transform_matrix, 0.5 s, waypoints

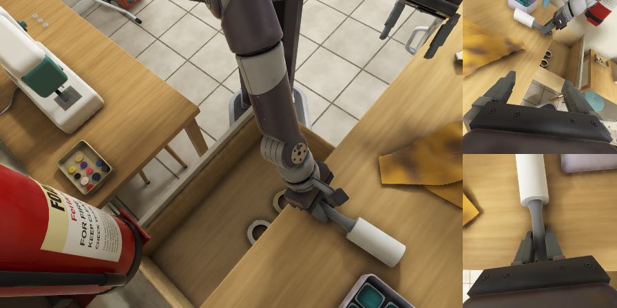R 597 66 923, 31 39 -86, 79 -61 1, 25. L 271 278 1044, 66 -49 -56, -49 -86 18, 94. Camera 750 -66 1623, -40 -9 -91, 4 99 -11
right matrix: 0.522 0.793 0.314 0.597 0.690 -0.609 0.391 0.066 0.502 0.013 -0.865 0.923; gripper: 0.025
left matrix: 0.569 -0.487 0.662 0.271 -0.158 -0.855 -0.493 0.278 0.807 0.176 -0.564 1.044; gripper: 0.094

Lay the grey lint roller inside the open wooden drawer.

right matrix: 0.562 0.754 0.341 0.593 0.654 -0.657 0.374 0.059 0.506 0.013 -0.862 0.982; gripper: 0.000
left matrix: 0.569 -0.487 0.663 0.271 -0.159 -0.856 -0.493 0.278 0.807 0.175 -0.564 1.044
